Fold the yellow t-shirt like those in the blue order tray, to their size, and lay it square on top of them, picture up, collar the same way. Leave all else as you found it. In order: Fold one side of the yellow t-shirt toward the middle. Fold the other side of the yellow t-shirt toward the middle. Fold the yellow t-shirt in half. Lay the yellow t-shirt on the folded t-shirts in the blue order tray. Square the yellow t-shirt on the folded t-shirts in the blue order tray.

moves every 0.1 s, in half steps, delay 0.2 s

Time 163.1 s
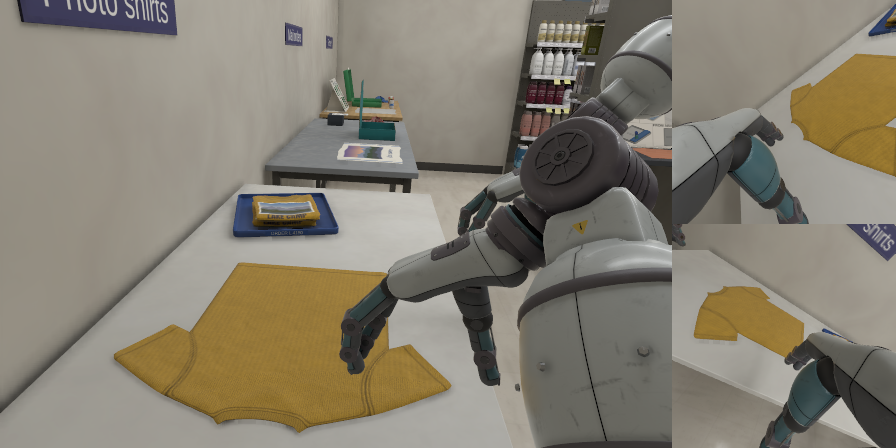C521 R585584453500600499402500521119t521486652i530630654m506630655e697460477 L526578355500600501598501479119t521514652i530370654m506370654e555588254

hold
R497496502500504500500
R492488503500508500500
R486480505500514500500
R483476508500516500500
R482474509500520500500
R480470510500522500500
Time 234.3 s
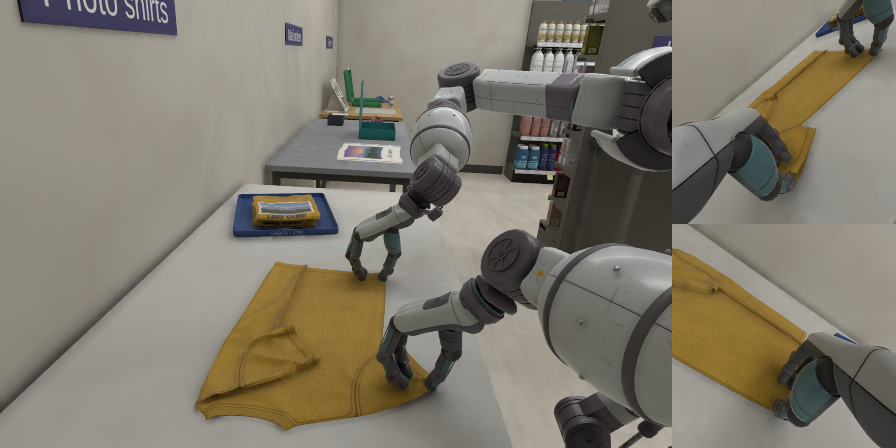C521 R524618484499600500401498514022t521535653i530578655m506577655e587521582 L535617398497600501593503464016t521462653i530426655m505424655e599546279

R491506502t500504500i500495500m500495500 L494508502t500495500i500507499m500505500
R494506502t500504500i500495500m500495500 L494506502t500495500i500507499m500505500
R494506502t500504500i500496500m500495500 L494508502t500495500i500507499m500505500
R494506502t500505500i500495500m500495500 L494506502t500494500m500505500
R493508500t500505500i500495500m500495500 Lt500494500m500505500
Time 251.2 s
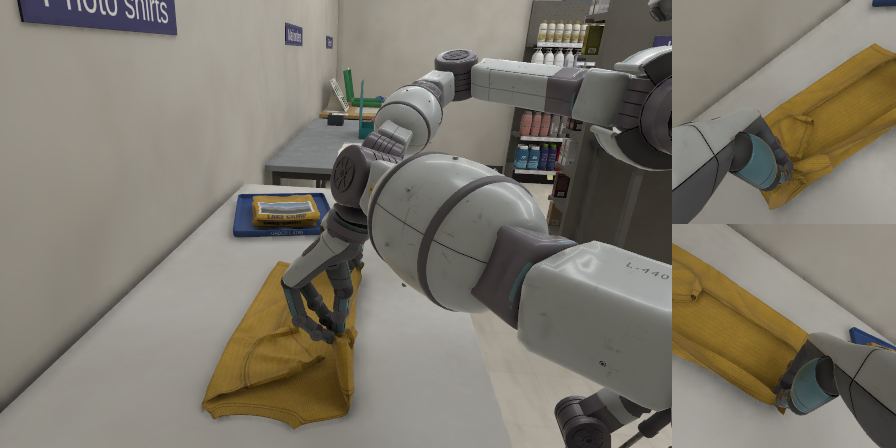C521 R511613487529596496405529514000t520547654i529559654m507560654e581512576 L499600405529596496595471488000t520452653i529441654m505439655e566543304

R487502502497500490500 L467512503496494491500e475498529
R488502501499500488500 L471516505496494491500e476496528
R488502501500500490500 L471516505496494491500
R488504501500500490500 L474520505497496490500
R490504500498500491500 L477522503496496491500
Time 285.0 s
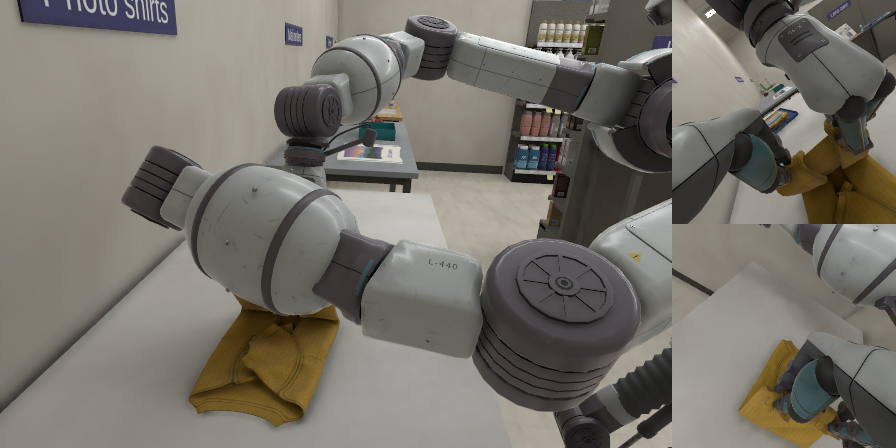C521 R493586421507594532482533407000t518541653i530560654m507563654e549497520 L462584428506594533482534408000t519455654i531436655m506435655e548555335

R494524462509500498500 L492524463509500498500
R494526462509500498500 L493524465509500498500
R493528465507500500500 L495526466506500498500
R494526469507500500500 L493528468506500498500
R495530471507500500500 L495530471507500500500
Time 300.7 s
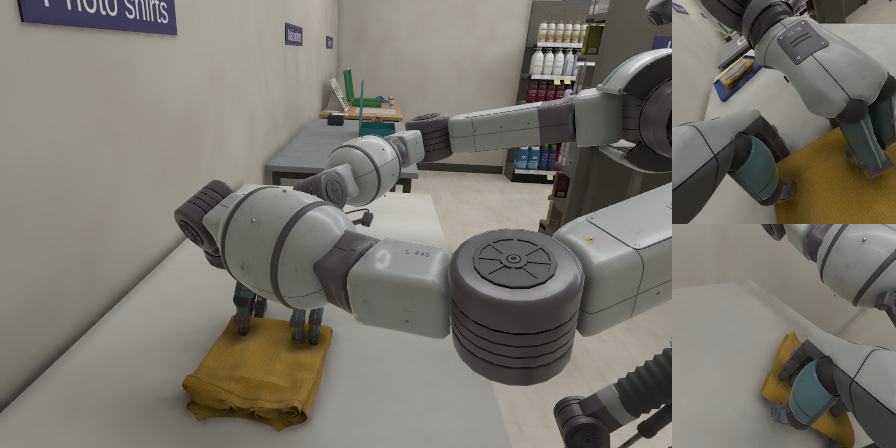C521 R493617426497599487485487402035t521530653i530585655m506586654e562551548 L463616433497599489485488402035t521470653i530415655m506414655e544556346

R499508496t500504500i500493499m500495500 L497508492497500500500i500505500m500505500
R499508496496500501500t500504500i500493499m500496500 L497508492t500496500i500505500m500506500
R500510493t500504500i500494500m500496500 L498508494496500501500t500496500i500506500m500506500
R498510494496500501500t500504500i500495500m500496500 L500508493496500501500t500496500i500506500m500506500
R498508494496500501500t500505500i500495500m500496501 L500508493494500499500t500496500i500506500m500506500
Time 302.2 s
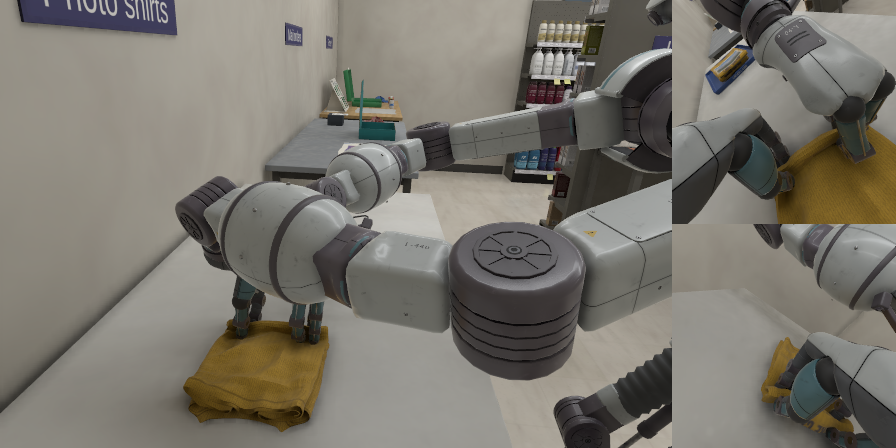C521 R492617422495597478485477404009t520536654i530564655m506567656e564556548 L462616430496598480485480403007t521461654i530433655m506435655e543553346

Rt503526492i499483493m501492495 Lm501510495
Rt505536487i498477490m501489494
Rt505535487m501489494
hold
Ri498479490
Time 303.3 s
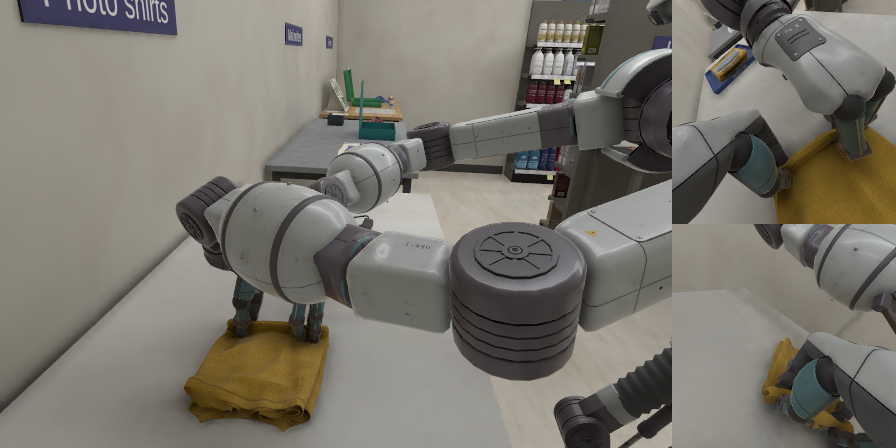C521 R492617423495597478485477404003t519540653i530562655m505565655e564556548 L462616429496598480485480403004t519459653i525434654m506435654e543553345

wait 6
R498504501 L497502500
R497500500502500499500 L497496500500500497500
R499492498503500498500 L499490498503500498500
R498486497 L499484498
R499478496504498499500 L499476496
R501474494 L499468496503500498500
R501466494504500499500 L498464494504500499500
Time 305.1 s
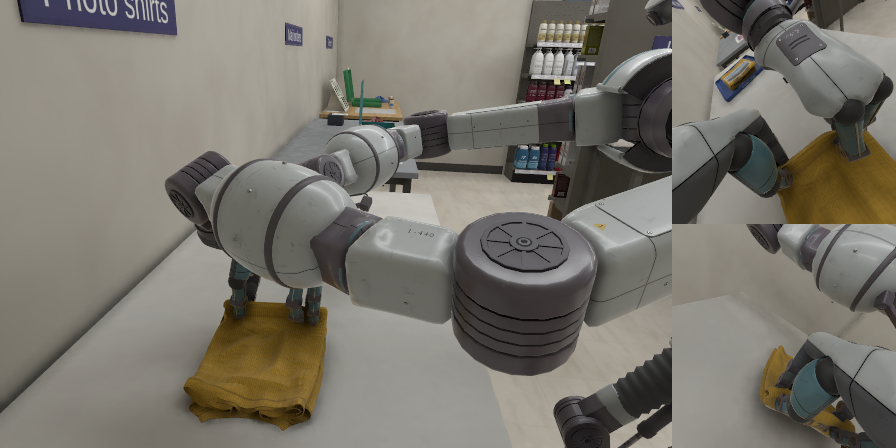C521 R492604421497599483485483403003t519540653i530562655m505564655e560546546 L462603427497599485485485402003t519458653i525434654m506435654e543549342

R500446493506500498500 L498448494504500499500e498474491
R500450493 L498450494504500499500e497476492
R500468497 L499468496
hold
R498500501
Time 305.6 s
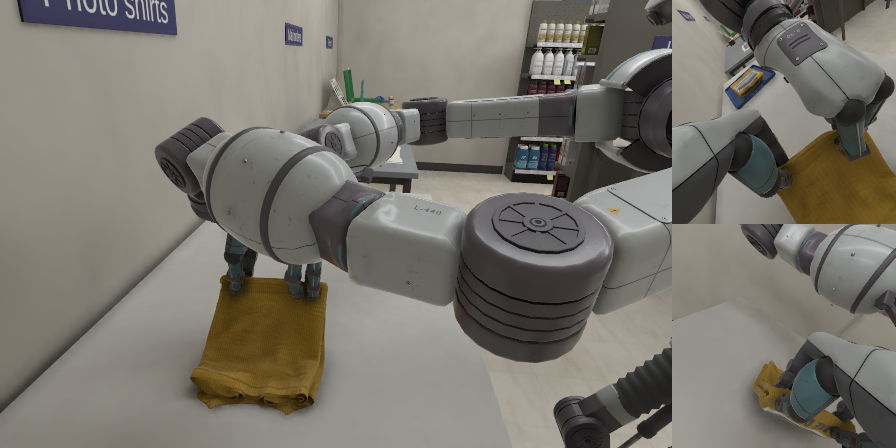C521 R492592419498599486485486402003t519540653i530562655m505564655e558539545 L462591426498599488485488402003t519458653i525434654m506435654e543544340

hold
hold
hold
hold
hold
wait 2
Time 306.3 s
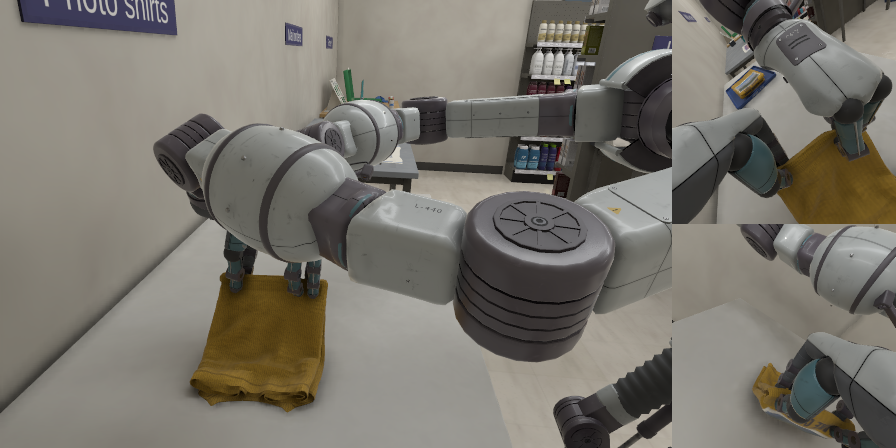C521 R491592419498599486485486402003t519540653i530562655m505564655e558539545 L462591426498599488485488402003t519458653i525434654m506435654e543544340

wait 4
R500474497503500500500 L500476497502500499500
R501452494504500499500 L501454494504500499500
R500438493506500501500e491456492 L500440493
R501448494504500499500e492458493 L500448493503500500500
R499450496504500499500e493464490 L498452497504500499500
R500456497504502499500e494470492 L498456497
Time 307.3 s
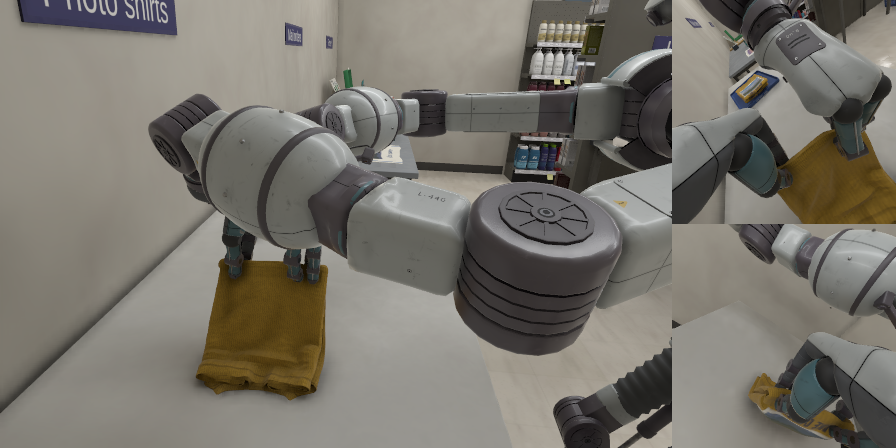C521 R491582418498599489485489402003t519540653i530562655m505564654e556532544 L462581425498600491485490402003t519458653i525434654m506435654e543540339

R499452496504500499500e495468494 L498452497504500499500
R500452497504500499500e494466492 L500452497
R500450497504500499500 L500450497504500499500
R500450497504500499500 L499450498
R500452497504500499500 L498452497504500499500
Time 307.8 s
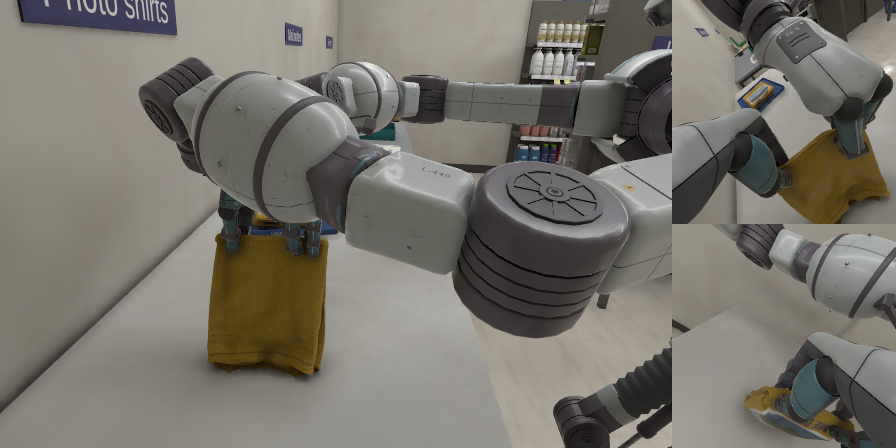C521 R491569418498600493485493401003t519540653i530562655m505564654e555524542 L461568424499600495485494401003t519458653i525434654m506435655e542536339

R498452497506500498500 L499452498504500499500e497474500
R499450496 L499452496
R500450497504500499500 L499450496502500499500
R502450499504500499500e497466490 L500450497504500499500
R500450500504500499500e498458487 L500450500504500499500
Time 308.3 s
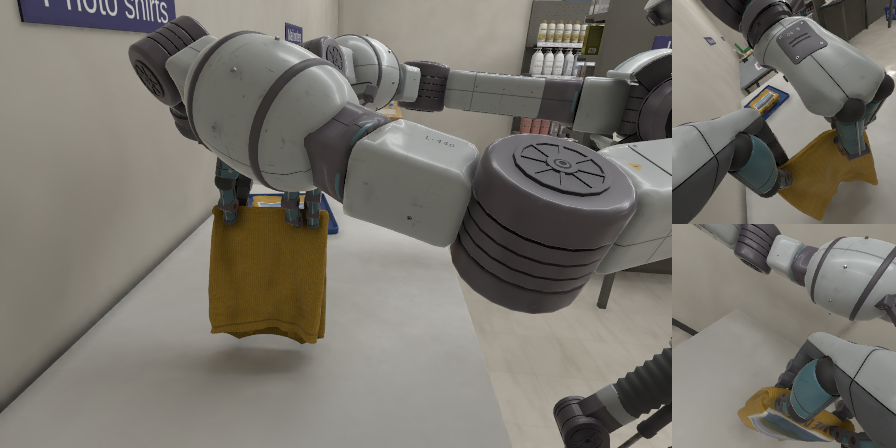C521 R491558417499600497485497401003t519540653i530562655m505564654e553517539 L461557423500600497485497401003t519458653i525434654m506435655e542530339

R499450498504500499500 L499450498504500499500
R500452497504500499500 L499450498
R502472499 L500472500
hold
hold
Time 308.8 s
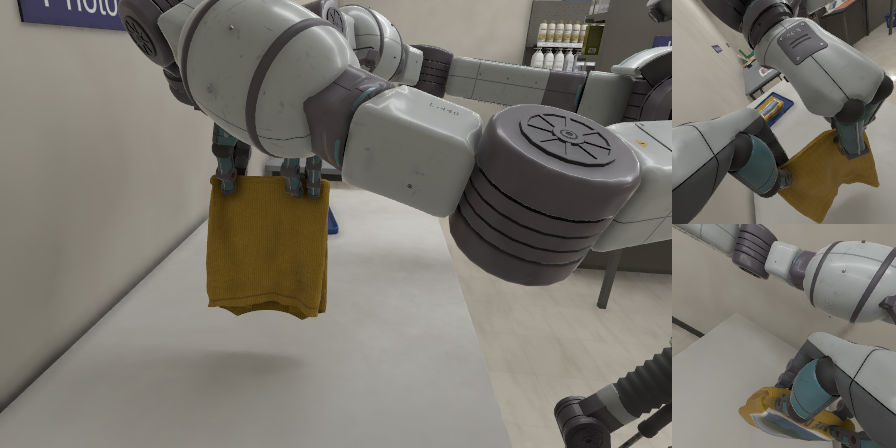C521 R491546417500600500485500401003t519540653i530562655m505564654e553509536 L461545423500600500484500401003t519458653i525434654m506435655e541525340

hold
hold
hold
hold
hold
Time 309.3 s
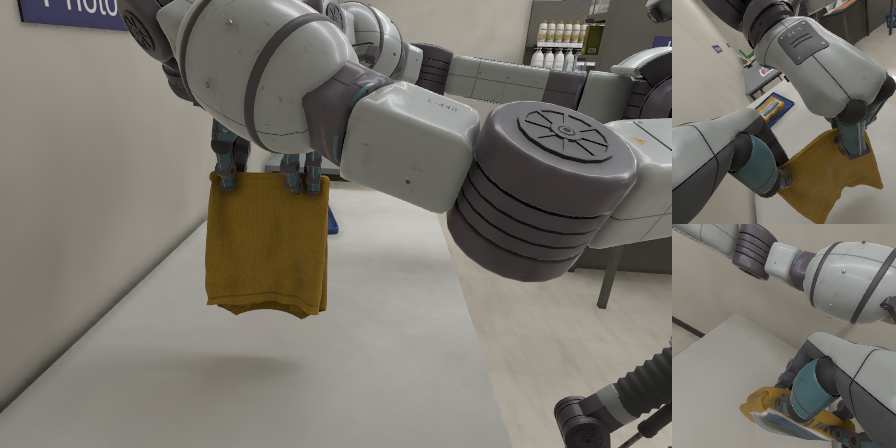C521 R491546417500600500485500401003t519540653i530562655m505564654e553509536 L461545424500600500484500401003t519458653i525434654m506435655e541525340

hold
hold
hold
hold
hold
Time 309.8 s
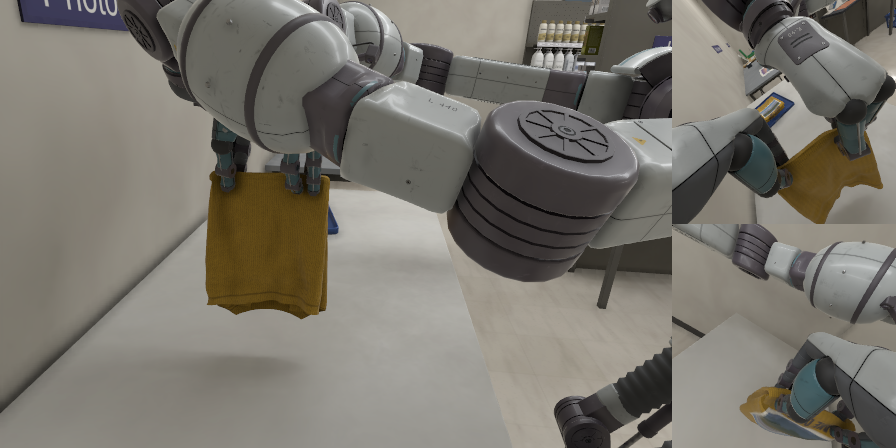C521 R491546417500600500485500401003t519540653i530562655m505564654e553509536 L461545424500600500484500401003t519458653i525434654m506435655e541525340

B500499500
B501496501
B501493501
B501490502
L500500503 B502487502
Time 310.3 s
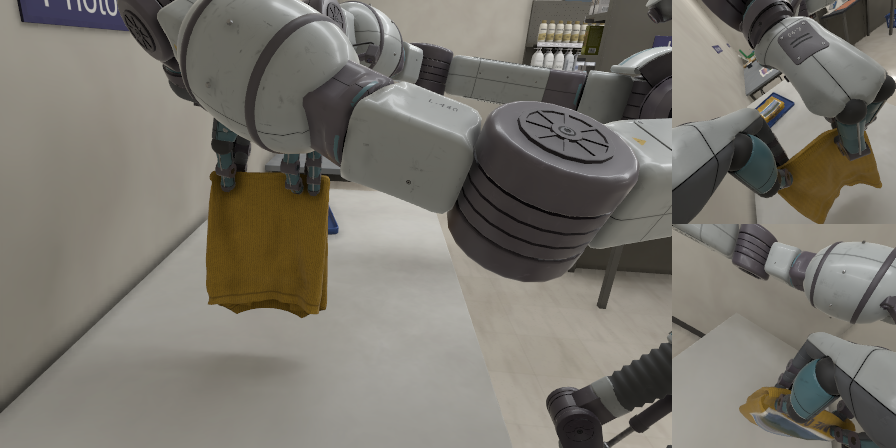C521 R491546418500600500485500401003t519540653i530562655m505564654e553509537 L461545425500600500485500401003t519458653i525434654m506435655e541525341

B503484503
B503481503
B503478504
B503476504
B504474504
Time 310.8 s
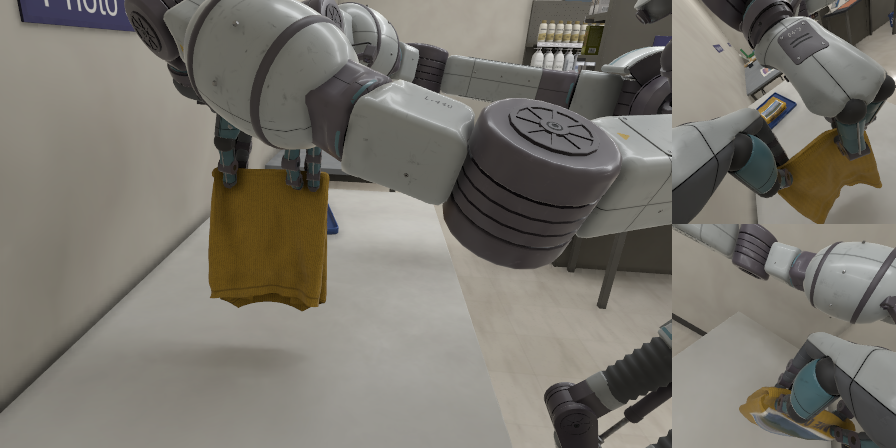C521 R491547424500600500486500401003t519540653i530562655m505564654e551509544 L461545430500600500486500401003t519458653i525434654m506435655e541525348

B504472504
B505469505
B505467506
B505465506
B505463506
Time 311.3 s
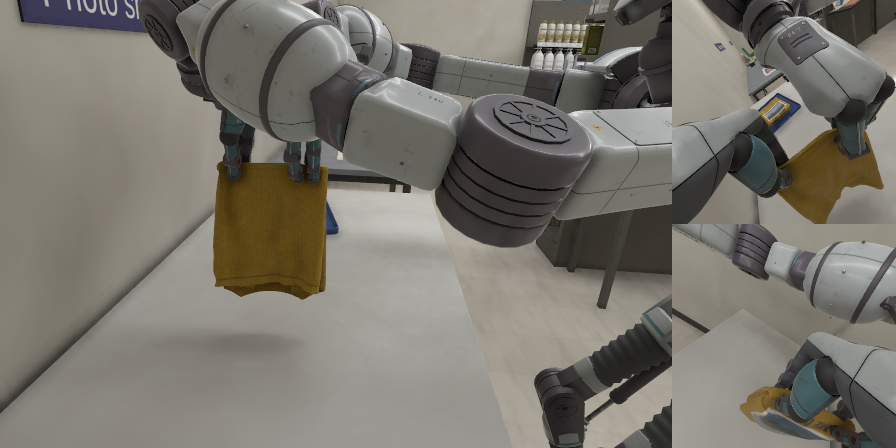C521 R490546436500600500488500401003t519540653i530562655m505564654e548509557 L460545442500600500487500401003t519458653i525434654m506435655e542525361

B506462507
B506461507
B506459507
B506458507
B507458507
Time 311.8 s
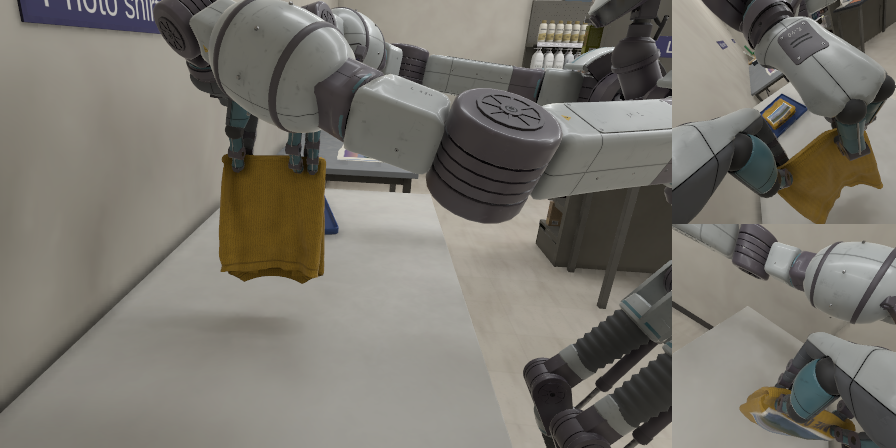C521 R489546451500600500490500400003t519540653i530562655m505564654e544509573 L458545456500600500490500401003t519458653i525434654m506435655e542525377

B507458507
B506457507
B506457508
B506457508
B507457507
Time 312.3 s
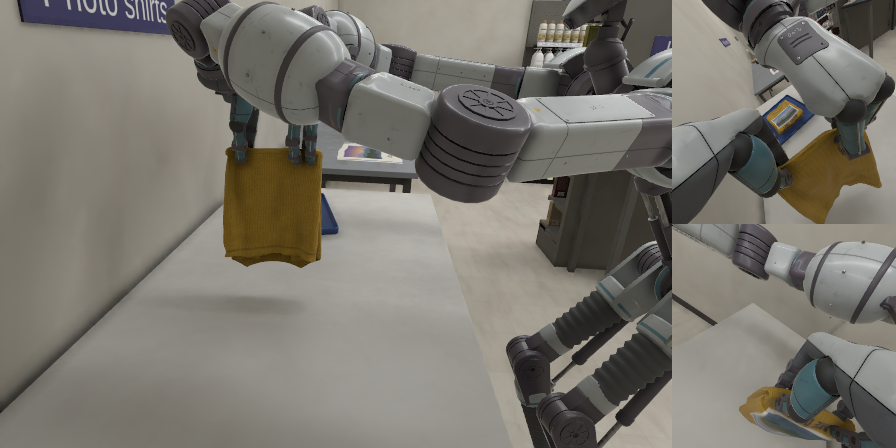C521 R487547468500600500493500400003t519540653i530562655m505564654e539509591 L456545472500600500492500400003t519458653i525434654m506435655e542525395

B507457507
B506458507
B506460507
B506461507
B506462506
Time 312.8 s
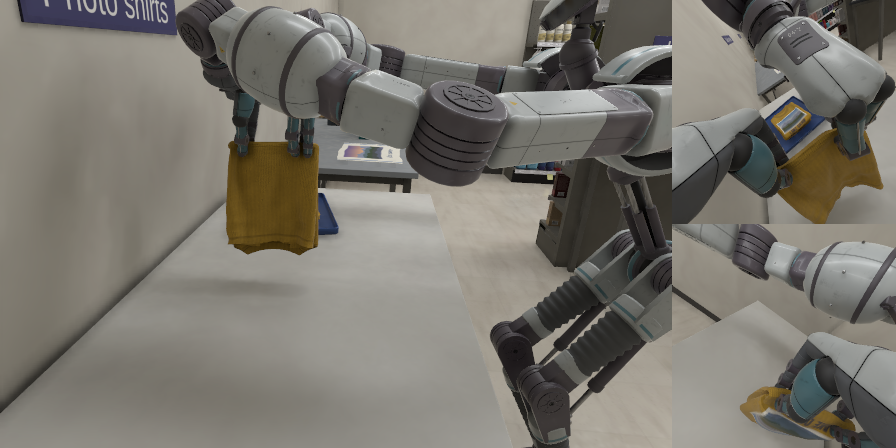C521 R484546487500600500495500400003t519540653i530562655m505564654e534509609 L454545490500600500495500400003t519458653i525434654m506435655e542525413

B505464506
B505466506
B505467506
B505469505
B504471505
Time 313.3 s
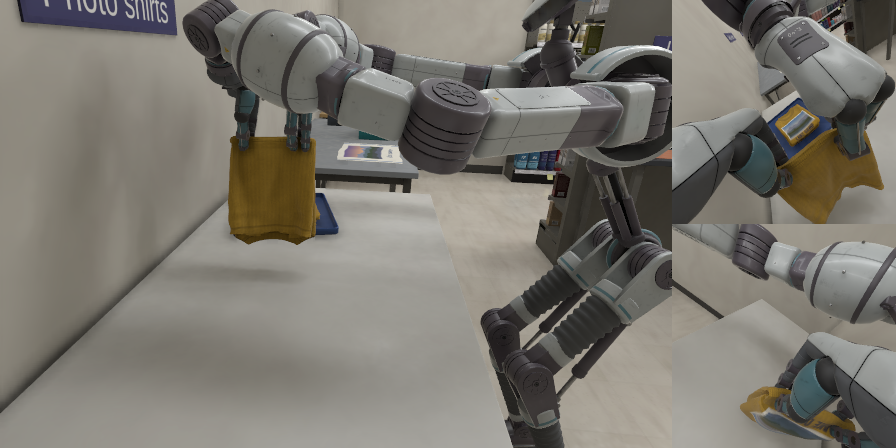C521 R482546500500600500497500400003t519540653i530562655m505564654e529509624 L452545503500600500497500400003t519458653i525434654m506435655e541525429

B504474504
B503476504
B503479503
B503482504
B503485503
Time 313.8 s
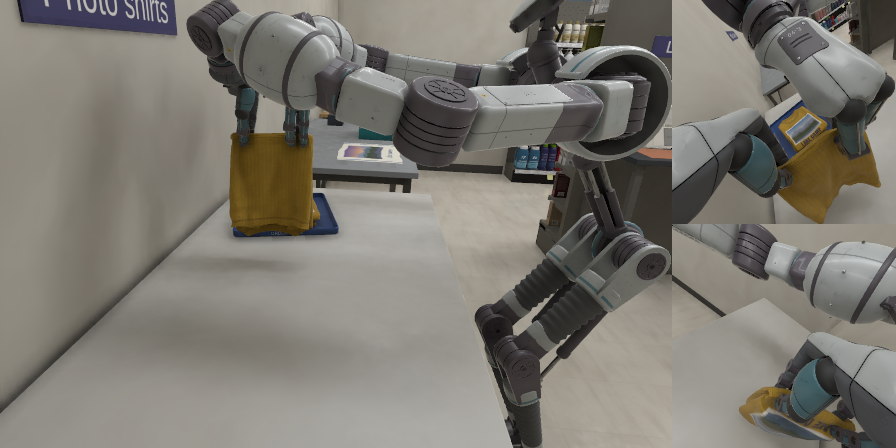C521 R480546510500600500499500400003t519540653i530562655m505564654e525509635 L450545512500600500498500400003t519458653i525434654m506435655e541525440

B502488502
B501490501
B501493501
hold
hold
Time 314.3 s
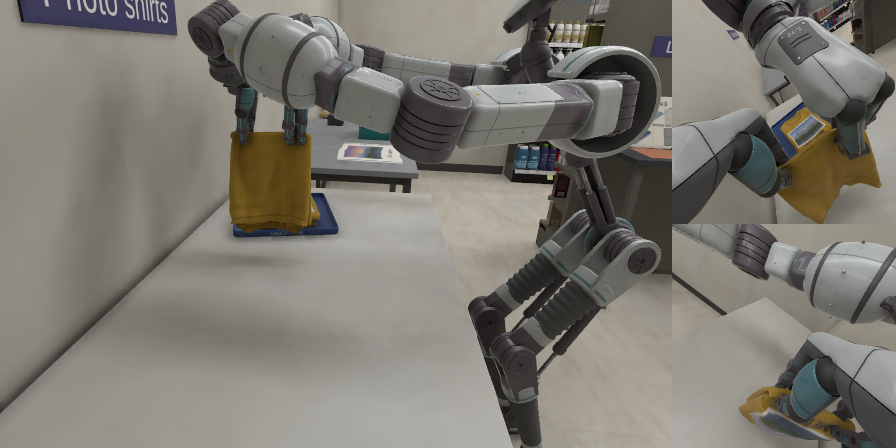C521 R479546514500600500500500400003t519540653i530562655m505564654e523509640 L449545516500600500499500400003t519458653i525434654m506435655e540525445

hold
R500500497
hold
hold
hold
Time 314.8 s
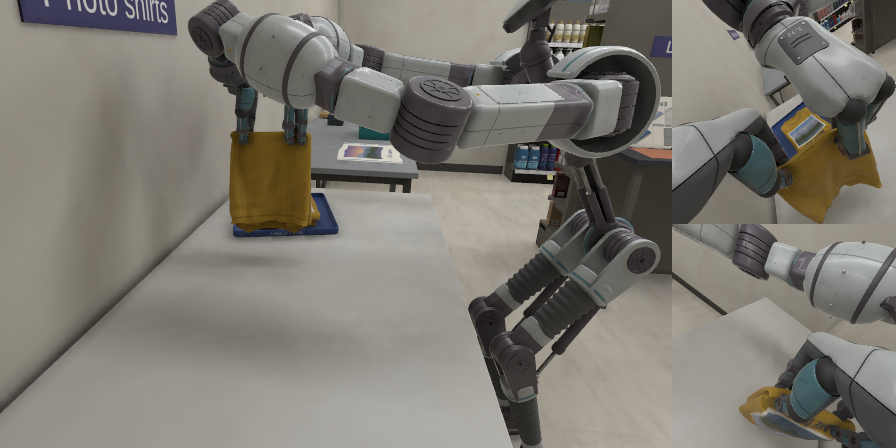C521 R479546513500600500500500400003t519540653i530562655m505564654e523509640 L449545515500600500499500400003t519458653i525434654m506435655e540525445

hold
hold
hold
hold
hold
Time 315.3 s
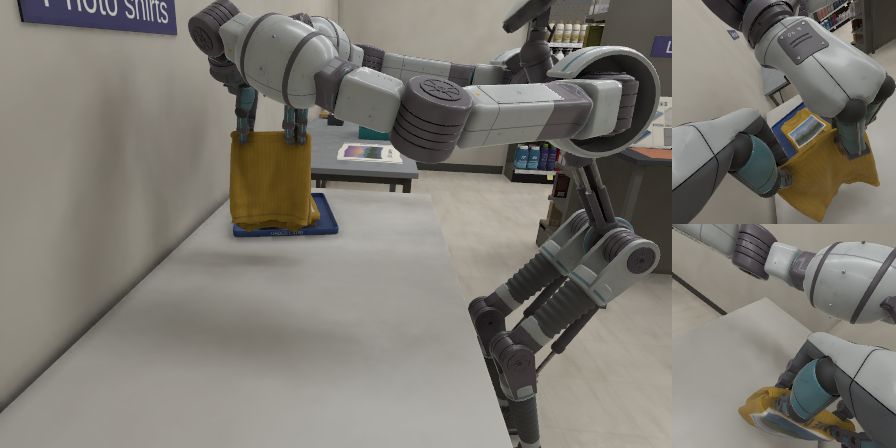C521 R479546514500600500500500400003t519540653i530562655m505564654e523509640 L449545516500600500499500400003t519458653i525434654m506435655e540525445

hold
hold
hold
hold
hold
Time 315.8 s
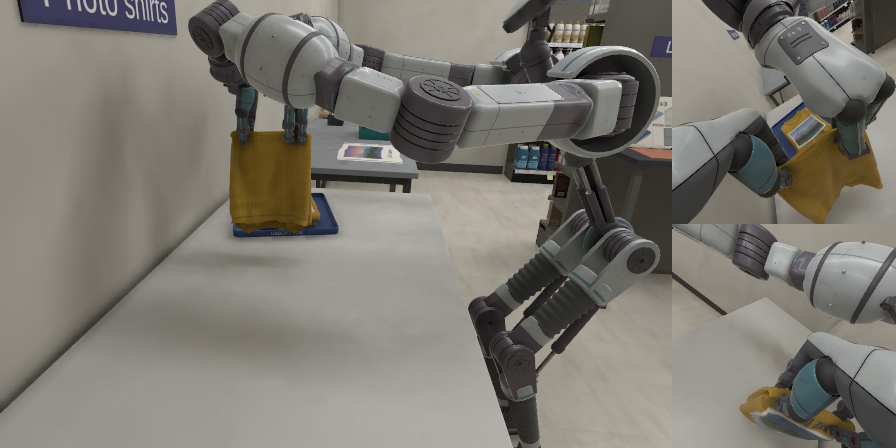C521 R479546514500600500500500400003t519540653i530562655m505564654e523509640 L449545516500600500499500400003t519458653i525434654m506435655e540525445

hold
hold
hold
hold
hold
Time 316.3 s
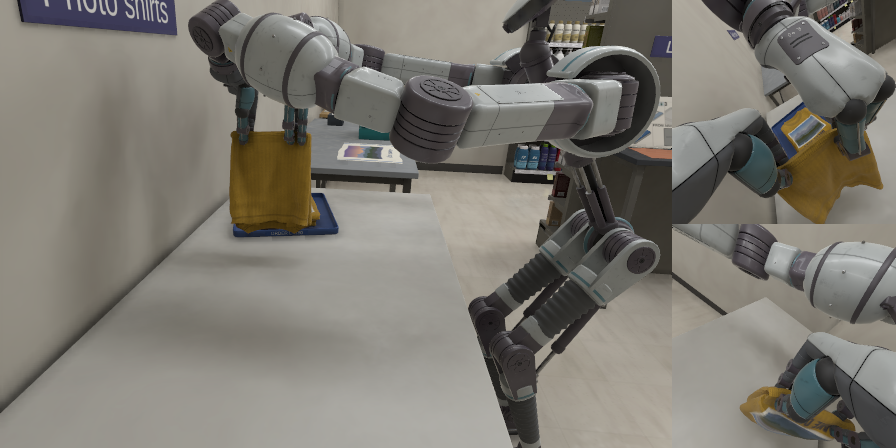C521 R479546514500600500500500400003t519540653i530562655m505564654e523509640 L449545516500600500499500400003t519458653i525434654m506435655e540525445

hold
hold
hold
hold
hold
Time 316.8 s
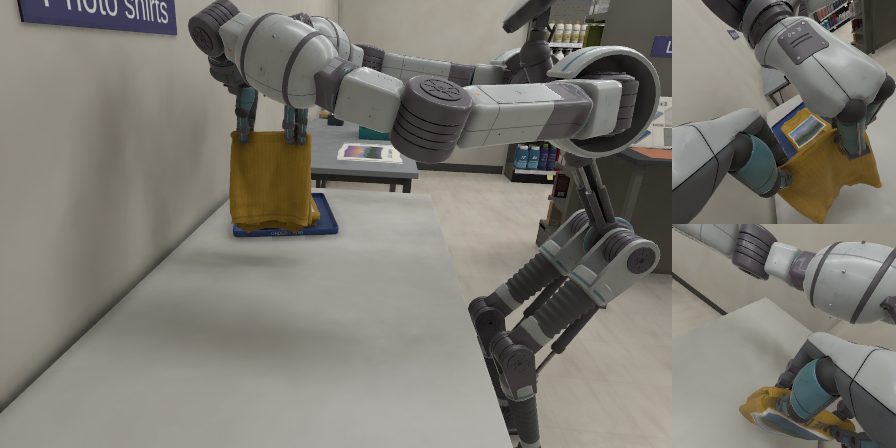C521 R479546514500600500500500400003t519540653i530562655m505564654e523509640 L449545516500600500499500400003t519458653i525434654m506435655e540525445

R500500510503500500500 L500500510503500500500
R500500520 L499500518
R499500528506498501500 L498502527506498501500
R497502532506498501500 L497500530506498501500
R498500534507498500500 L497502532507498500500
R498500537507498500500 L498500534506498501500
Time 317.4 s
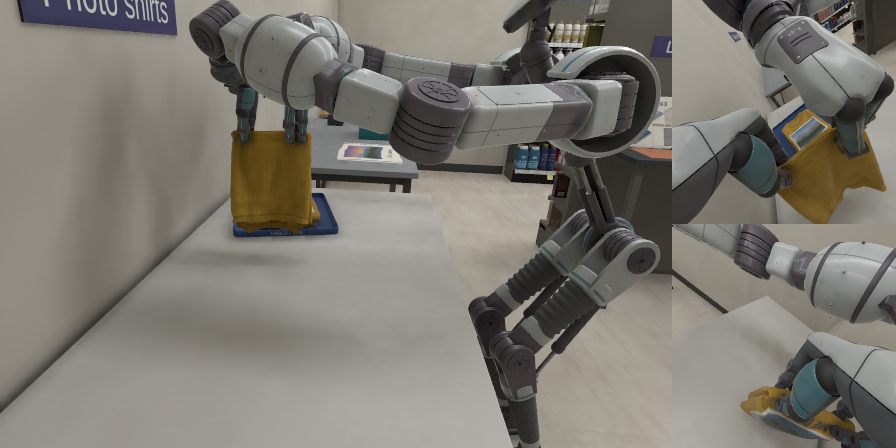C521 R479546518500600503500503400002t519540653i530562655m505564654e524508643 L449545520500600503500503400003t519458653i525434654m506435655e539527446

R497500540508498501500e509486521 L498500537508496501500
R499502541508498501500 L499500538508496501500
R499500541508498501500 L497502540508498501500
R497500545510498500500 L497502542508498501500e494506512
R496500548510498500500 L497502545510498503500
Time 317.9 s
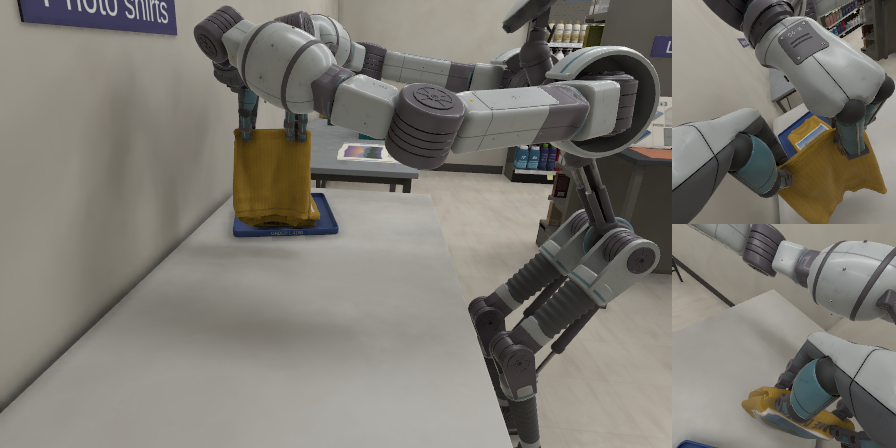C521 R479547528499600509502509400002t519540653i530562655m505564654e526507648 L448545529500600509502509400003t519458653i525434654m506435655e538529449

R498500550510496500500 L496500548511498502500
R499502551510496500500 L498502550511496502500
R497502555510496500500e511488524 L498502550510496500500
R497502555511498502500m502490495 L496502551511496502500
R497500555511498502500 L497502552511498502500
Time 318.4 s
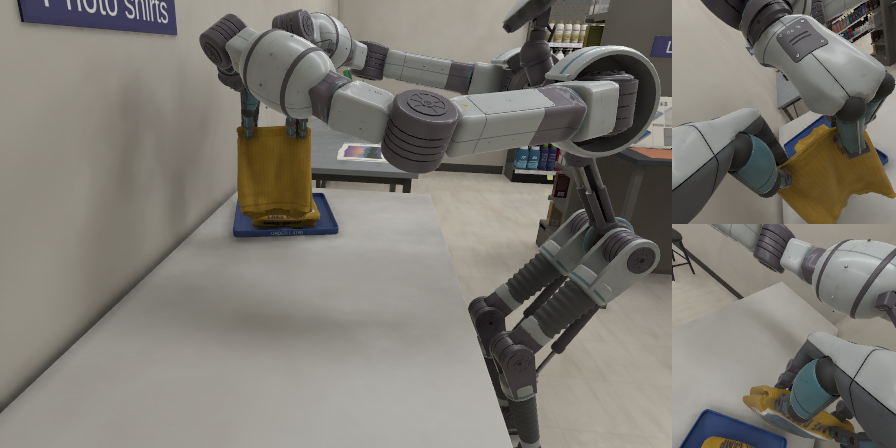C521 R478547541498599517505517402002t519540653i530562655m505564654e528505654 L447546541498599517504517402003t519458653i525434654m506434655e536532453

R497500555513498500500 L496502554511498502500e493512518
R496500558513496500500 L497502555511496502500
R498502560513496500500 L497502555511496502500
R498502560511498502500e515486526 L497502555511496502500
R498502560511498502500 L497502555511496502500
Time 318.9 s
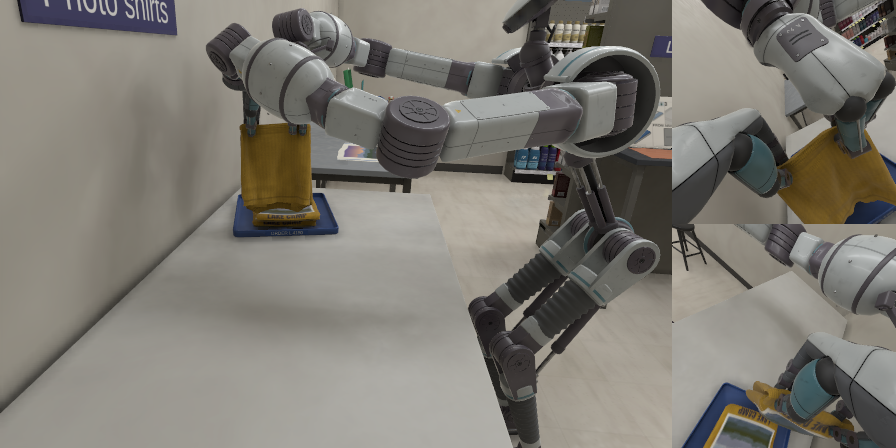C521 R477548555497596526507526404002t520540653i530561655m506564654e532504661 L447546555497597526507526404003t519458653i525434654m506434655e535536458

R496500558511498502500 L497502555511496502500
R498502557512496499500t505534488 L497504555512496503500
R496502558513496500500 L496504554512496503500
R496502558513498500500e514492522 L497504552511496502500e496516518
R497502555511498502500e514490522 L498502554511498502500e493512523
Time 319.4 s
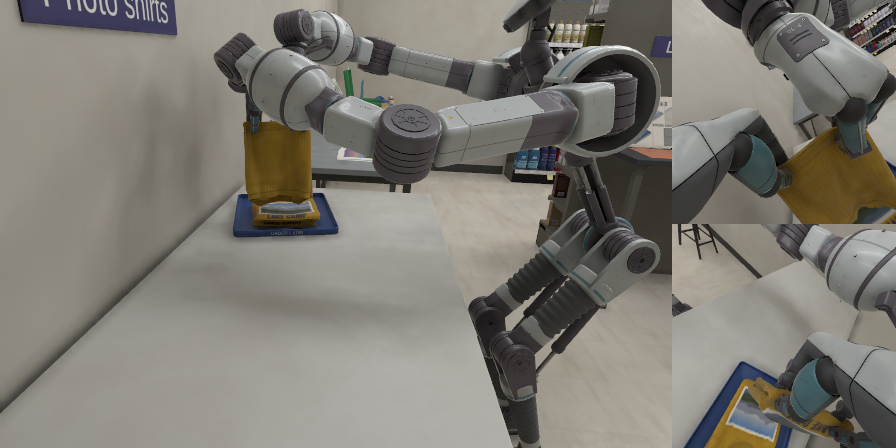C521 R476548571495594535509535407002t520540653i530562655m506564654e535502667 L446546569495594535509535407003t519458653i525434654m506434655e533541464

R498500557511498502500t505534487m501489494e514492522 L496500551511498502500
R498500554511496502500e513496520 L496502551511496502500
R497502552510496500500e515492519 L498502550511496502500
R496504551510498500500m501489495 L498508547510496500500
R496502548510498500500 L497504545510498500500
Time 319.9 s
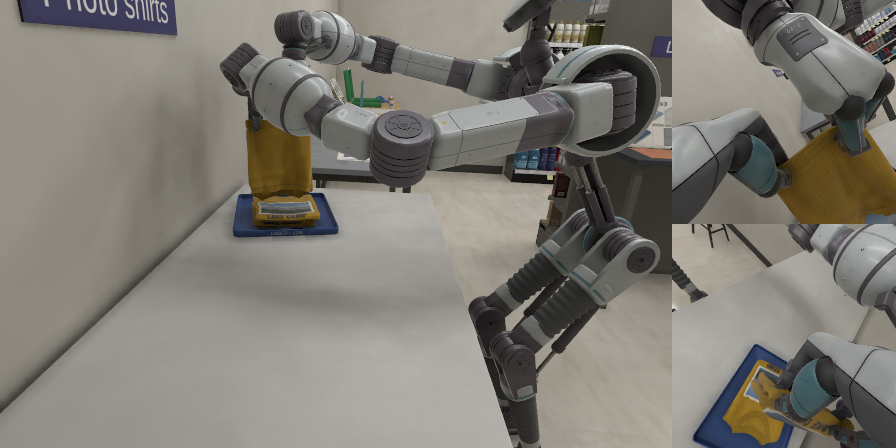C521 R475548586493590544511544411002t520540654i530562655m506564654e539501673 L445547584493590544512544411003t519458653i525434654m506434655e532544470

R498494547510498500500 L497494545510498503500e499506526
R500502546510498500500 L499502541510498503500e501508522
R500502543508498501500 L499502541510496503500
R499506538508498501500 L498508537508496501500
R498502537508498501500 L497504535507498500500
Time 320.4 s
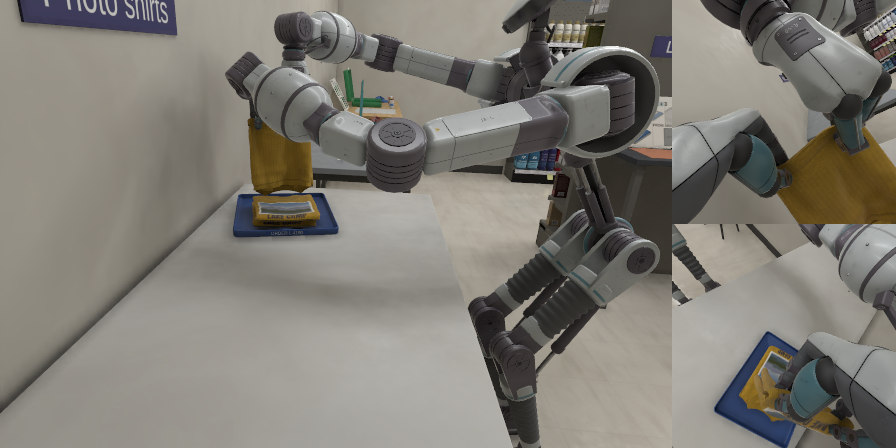C521 R475549598492586551513551415002t520540654i530562655m506563655e542499677 L445547595492586551513551415003t519457653i525434654m506434655e531548476

R497500535508498501500 L497500532507498500500
R500500533507498500500 L499500531506498501500
R499500528506498501500 L498500527507498502500
R498500524506498501500 L500500523
R499500516 L499502516
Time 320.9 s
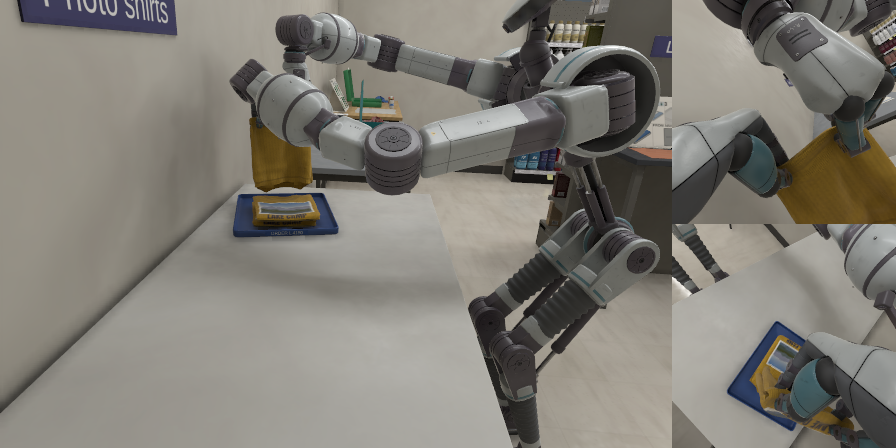C521 R474549607491583555514556418002t520540654i530562655m506563655e544500680 L444548603491583555514555418003t519457653i525434654m506434655e530551481

L499500506
hold
hold
hold
hold
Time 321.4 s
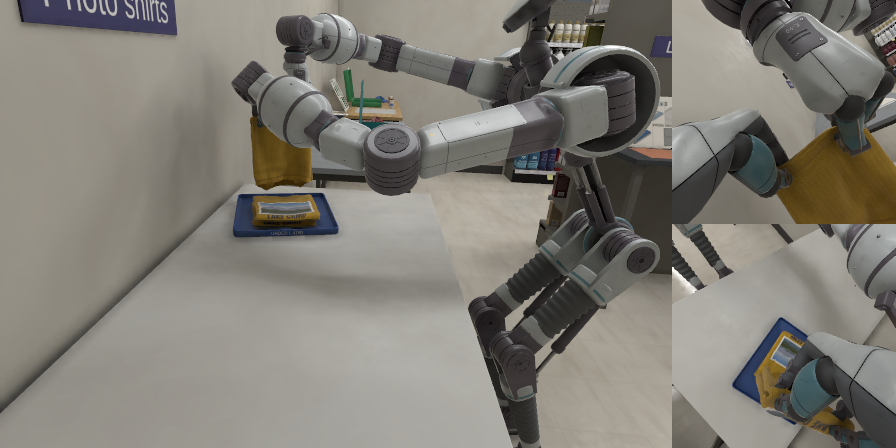C521 R474549609490582556515557419002t520540654i530562655m506563655e545500681 L444548606490582556514557419003t519457653i525434654m506434655e530551483

hold
hold
R502500499
L500500500
hold
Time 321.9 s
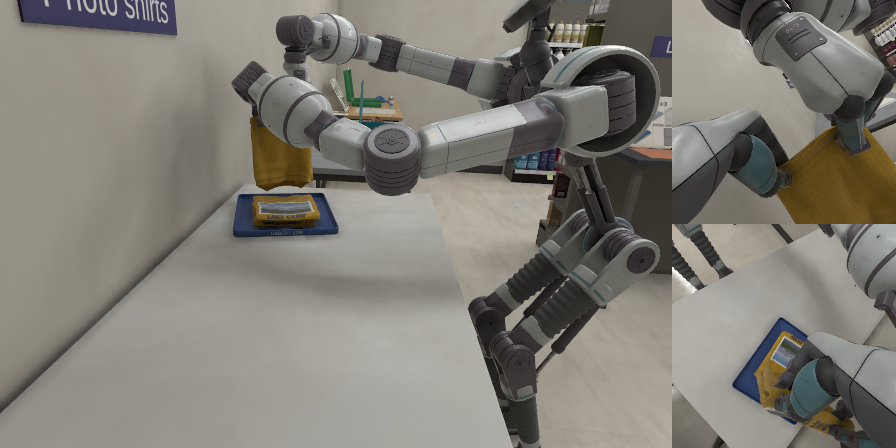C521 R474549609490582557515557419002t520540654i530562655m506563655e545500681 L444548606490582556514557419003t519457653i525434654m506434655e530551483

hold
hold
hold
hold
hold
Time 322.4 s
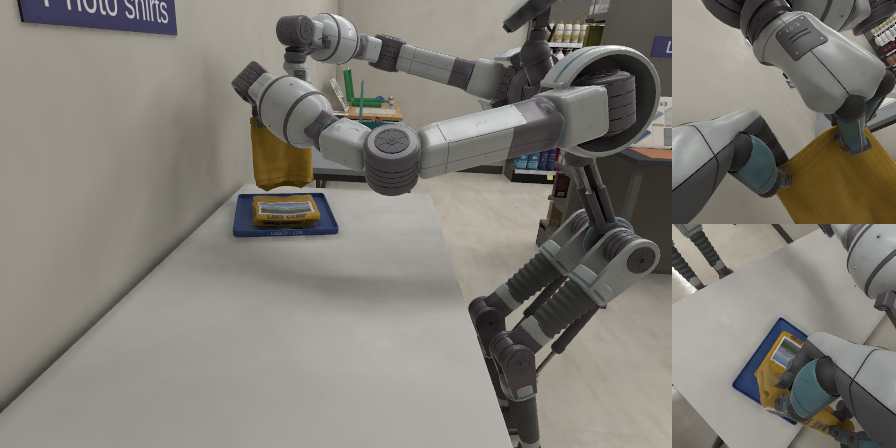C521 R474549609490582557515557419002t520540654i530562655m506563655e545500681 L444548606490582556514557419003t519457653i525434654m506434655e530551483

hold
hold
R497506515 L497506515
R496512531 L493512530503498500500
R493516540 L492518539
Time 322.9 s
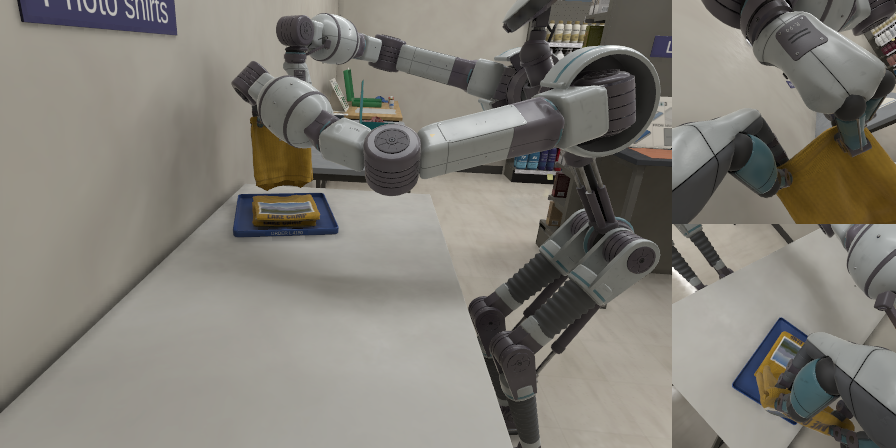C521 R474549609490582557515557419002t520540654i530562655m506563655e545500681 L444548606490582556514557419003t519457653i525434654m506434655e530551483

R493518538 L493518538e495500526
R496518531 L493516530
R498518524 L494518522
R498518517 L496520518
R498520514 L498520514
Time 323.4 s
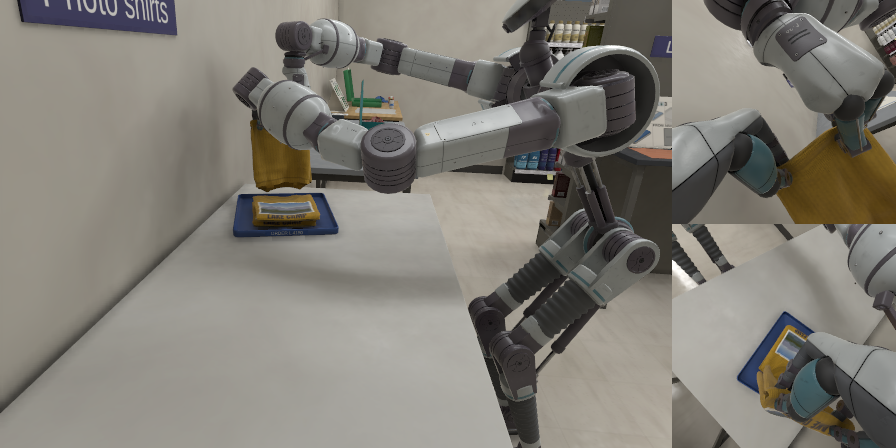C521 R473554618490582556515557419002t520540654i530562655m506563655e548503686 L442553615490582557515558420003t519457653i525434654m506434655e529552490

R498524511 L497524510
R499526506e505506506 L498526507
R500528503e504504505 L498528504
R500526503 L500528503
R500526503 L501528502
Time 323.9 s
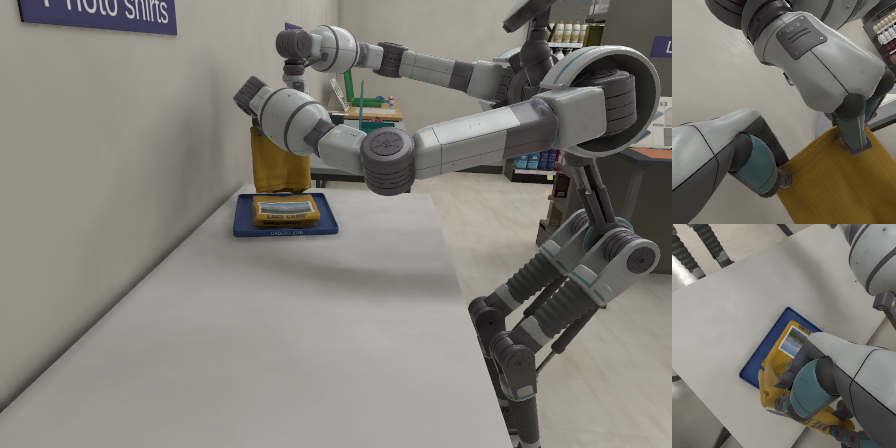C521 R472559621490582556515557419002t520540654i530562655m506563655e549505687 L441558617490582557515558420003t519457653i525434654m506434655e530556493

R500524500 L501524502
R502518496 L501518494
R503514488 L502514489
R504510479 L504510479
R505510474 L505510474
